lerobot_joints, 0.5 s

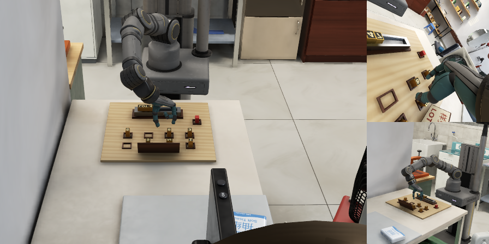R joints 27 60 42 55 1 84 -114, 555 35 74, 9 4 -99, -40 92 0, 27, tips 13 12 104, 12 67 105, 6 37 62. Torso joints 423. Camera 1970 111 1000, -84 -1 -55, -3 100 3
{"j1.pos": 26.5, "j2.pos": 59.7, "j3.pos": 41.8, "j4.pos": 55.0, "j5.pos": 0.8, "j6.pos": 83.9, "j7.pos": -114.3, "grip.pos": 33, "thumb_x.pos": 12.8, "thumb_y.pos": 12.2, "thumb_z.pos": 104.1, "index_x.pos": 12.3, "index_y.pos": 66.6, "index_z.pos": 105.4, "middle_x.pos": 5.6, "middle_y.pos": 37.0, "middle_z.pos": 62.1, "t1.pos": 423.1}

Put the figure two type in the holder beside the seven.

{"j1.pos": 24.1, "j2.pos": 61.5, "j3.pos": 39.5, "j4.pos": 53.3, "j5.pos": 4.0, "j6.pos": 69.3, "j7.pos": -101.0, "grip.pos": 33, "thumb_x.pos": 12.6, "thumb_y.pos": 11.9, "thumb_z.pos": 104.1, "index_x.pos": 12.3, "index_y.pos": 67.1, "index_z.pos": 105.0, "middle_x.pos": 5.6, "middle_y.pos": 37.0, "middle_z.pos": 62.2, "t1.pos": 423.1}
